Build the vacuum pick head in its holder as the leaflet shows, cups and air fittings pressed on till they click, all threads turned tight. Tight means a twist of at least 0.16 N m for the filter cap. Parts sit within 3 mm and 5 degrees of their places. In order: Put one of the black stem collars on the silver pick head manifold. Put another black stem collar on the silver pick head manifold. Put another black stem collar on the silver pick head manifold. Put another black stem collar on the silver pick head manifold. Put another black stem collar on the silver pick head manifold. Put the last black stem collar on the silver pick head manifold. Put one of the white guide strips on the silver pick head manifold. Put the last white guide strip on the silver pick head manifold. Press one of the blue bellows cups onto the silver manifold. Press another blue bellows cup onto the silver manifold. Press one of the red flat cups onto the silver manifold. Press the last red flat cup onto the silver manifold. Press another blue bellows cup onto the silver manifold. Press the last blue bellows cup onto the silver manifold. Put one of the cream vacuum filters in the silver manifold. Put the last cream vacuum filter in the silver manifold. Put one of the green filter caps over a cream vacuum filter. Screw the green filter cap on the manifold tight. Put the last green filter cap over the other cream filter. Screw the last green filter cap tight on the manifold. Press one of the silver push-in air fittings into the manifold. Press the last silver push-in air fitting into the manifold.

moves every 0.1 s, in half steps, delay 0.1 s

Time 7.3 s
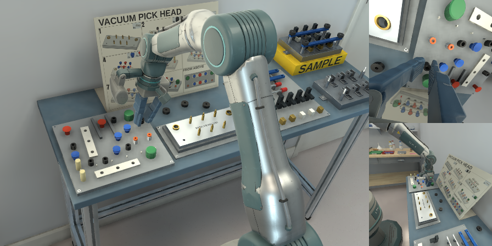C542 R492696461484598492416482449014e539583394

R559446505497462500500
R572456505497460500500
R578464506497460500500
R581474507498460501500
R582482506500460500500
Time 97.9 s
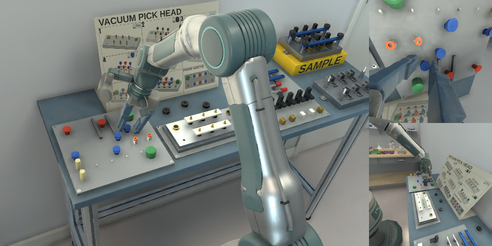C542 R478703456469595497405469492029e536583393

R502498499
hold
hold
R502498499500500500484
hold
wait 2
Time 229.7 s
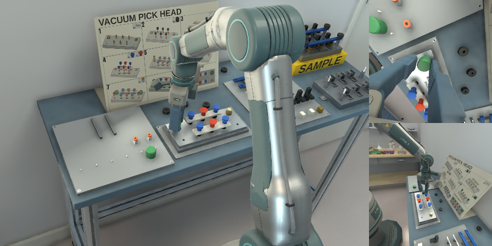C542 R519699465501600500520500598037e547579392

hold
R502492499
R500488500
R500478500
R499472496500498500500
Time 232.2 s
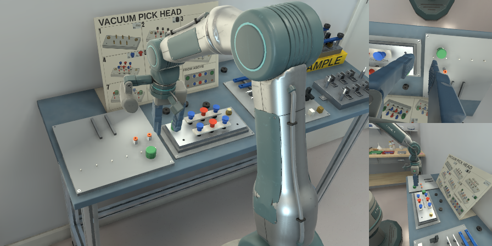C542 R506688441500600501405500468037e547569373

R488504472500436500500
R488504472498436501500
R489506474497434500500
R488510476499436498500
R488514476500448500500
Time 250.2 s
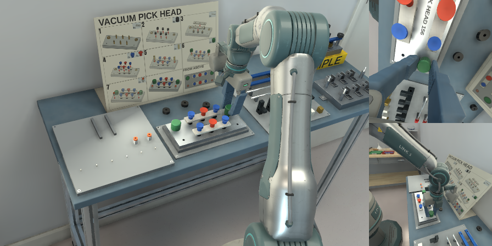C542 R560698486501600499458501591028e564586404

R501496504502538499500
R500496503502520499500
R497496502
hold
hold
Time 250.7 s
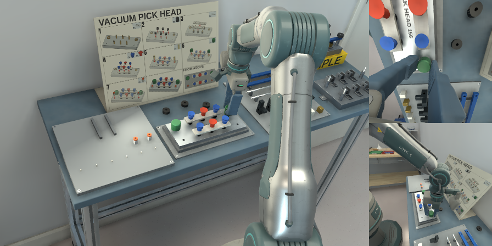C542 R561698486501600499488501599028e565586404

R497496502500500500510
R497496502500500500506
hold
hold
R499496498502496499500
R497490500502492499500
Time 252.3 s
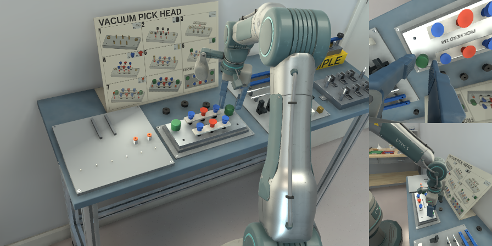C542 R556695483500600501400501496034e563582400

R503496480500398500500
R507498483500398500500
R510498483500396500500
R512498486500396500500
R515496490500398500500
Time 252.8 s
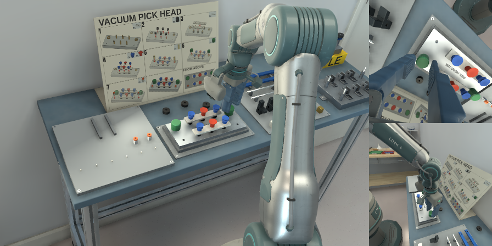C542 R559695479499600501448501415034e564580397

R516496491499398498500
R515496494499398498500
R516498498500398500500
R517500503500402500500
R513504505500410500500
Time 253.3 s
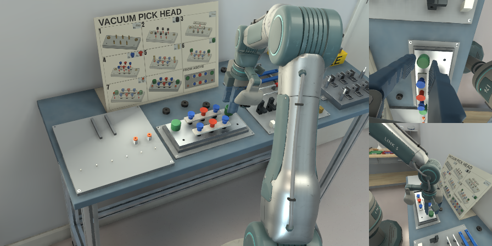C542 R563695479498600500540500409034e567580398

R509510506502424499500
R505512504502442499500
R501510502500462500500
R500506503500480500500
R498502501502490499500
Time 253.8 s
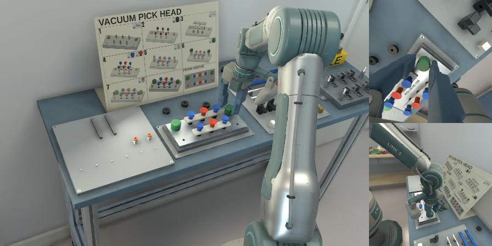C542 R565698480498600499578500438034e567582400

R497500500
R499498498500500500500
hold
hold
R499498498500500500484
hold
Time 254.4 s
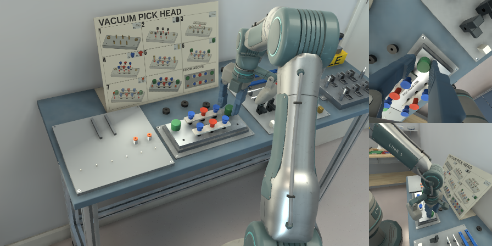C542 R565698481499600499580500439034e567583401

hold
hold
hold
hold
R498498497503514500500
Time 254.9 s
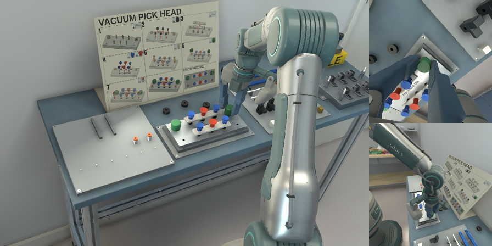C542 R564698481499600498580500440028e567583401

R495498493503540500500
R491498491501566502500
R489498491501584502500
R485498493501592502500
R484498494501594502500
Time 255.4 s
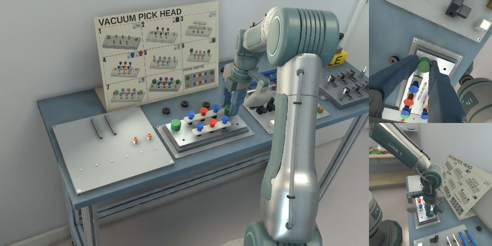C542 R563698479499600499536500407028e566582400

R483498497501596502500
R483498500503596500500
R484498502503596500500
R483498504503596500500
R485498506503594500500
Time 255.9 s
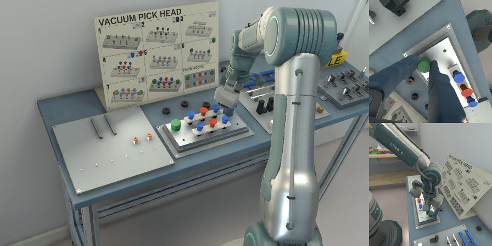C542 R560698480500600500456500410028e565582399

R487498509503594500500
R488498511503596500500
R489498512503596500500
R492498513503596500500
R495498513502596499500
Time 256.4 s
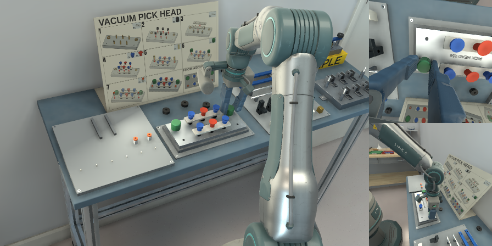C542 R558698482500600500402500480028e564583401

R498498514502594499500
R499498513503594498500
R502498513503596498500
R504498512502596499500
R504498509502590499500
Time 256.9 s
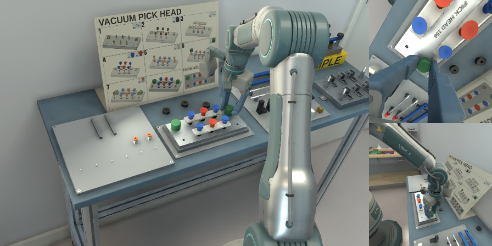C542 R559699485501600500431501572028e564585404

R506498508502582499500
R505498507502566499500
R502498503502546499500
R500496503500528500500
hold
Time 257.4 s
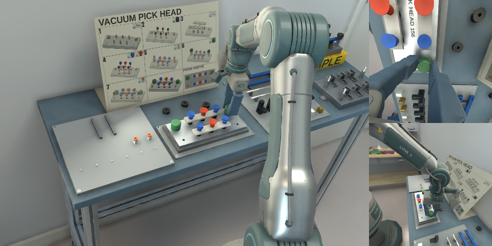C542 R561699486502600499486501599028e564586405

hold
R497496502501500502510
R497496502501500502506
hold
R499500498
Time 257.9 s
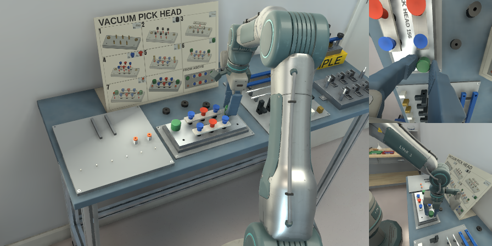C542 R561698487501600500489500599038e564586405

R500496497
R499492498502494499500
R498490501502486499500
R493486500500466500500
R490484497500444500500
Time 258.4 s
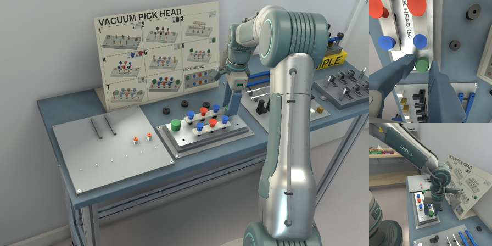C542 R560698487501600500484500599034e564586404

R487484492500422500500
R486486490500406500500
R486490488500398500500
R488494484500396500500
R493496480500398500500
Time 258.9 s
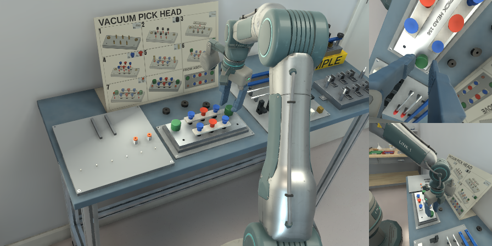C542 R557695486501600501415500552034e563583401

R496498481500398500500
R501498480500398500500
R502498482500398500500
R506496481500398500500
R507498483499398498500
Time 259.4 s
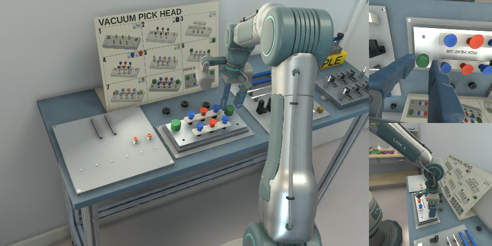C542 R557695482500600502406500467034e563581399

R511498485499398498500
R514498488500398500500
R516496491500398500500
R517496493500396500500
R517496496499396498500
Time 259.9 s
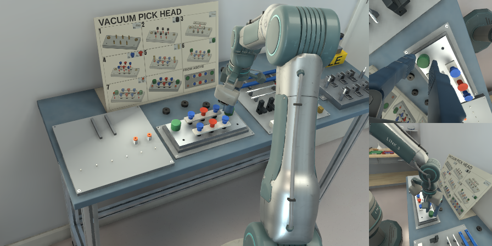C542 R560695479499600501474501403034e565580397

R516498498499400498500
R512504504500406500500
R510508507500416500500
R507510507502434499500
R505512504502452499500
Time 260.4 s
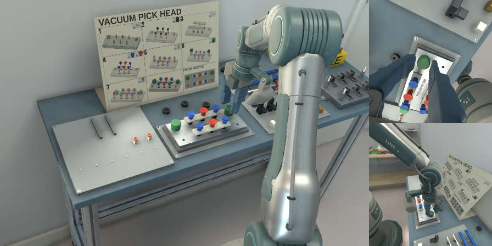C542 R564696480499600499566500425034e567582399

R501508502500470500500
R498504501500486500500
R497500500500494500500
hold
hold
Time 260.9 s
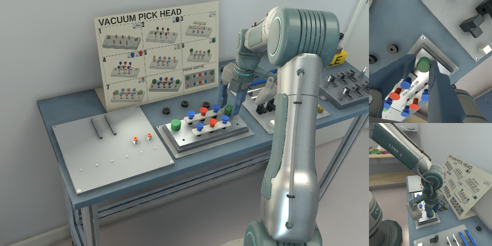C542 R565698481499600499580500440034e567583401

R499498498502502499484
hold
hold
hold
hold
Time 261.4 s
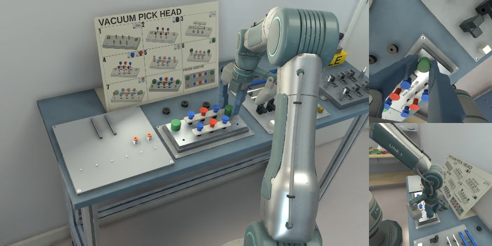C542 R564698481499600499579500439029e567583401

hold
R498498497501504502500
R497498495501526502500
R493498493501552502500
R490498493501574502500
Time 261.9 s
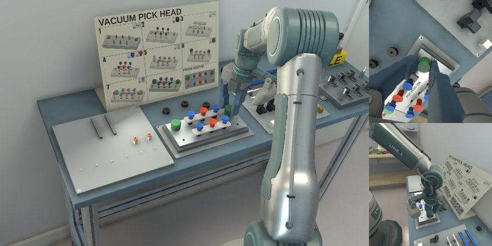C542 R564698480499600499565500424028e566582400

R487498492501590502500
R484498494501596502500
R483498497501596502500
R484498499501596502500
R483498500501596502500
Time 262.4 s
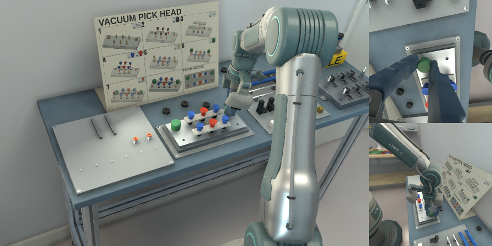C542 R561699479499600500491500400028e565582399

R483498504503596500500
R485498506503596500500
R486498508503596500500
R487498509503596500500
R488498511503594500500
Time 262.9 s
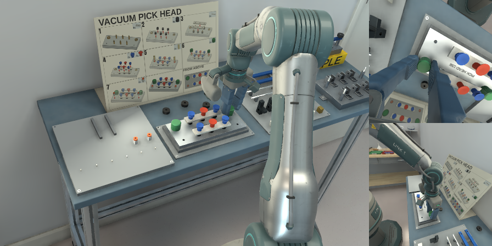C542 R558699481500600500411500455028e564583401

R492498513503594500500
R493498515504596499500
R495498513504596499500
R498498514503596500500
R499498513502596499500
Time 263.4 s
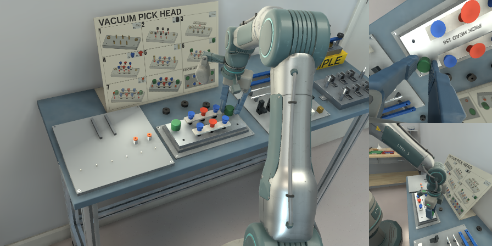C542 R558699484501600500410501543028e563585403

R504498512502596499500
R505498511502594499500
R504498509502588499500
R505498507502576499500
R503498505502556499500
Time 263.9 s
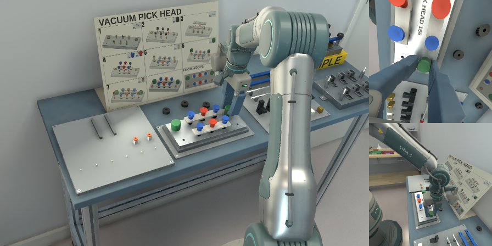C542 R560699486501600499471501596028e564586405

R501498504502538499500
R498498504502520499500
hold
hold
R495498503502500499510
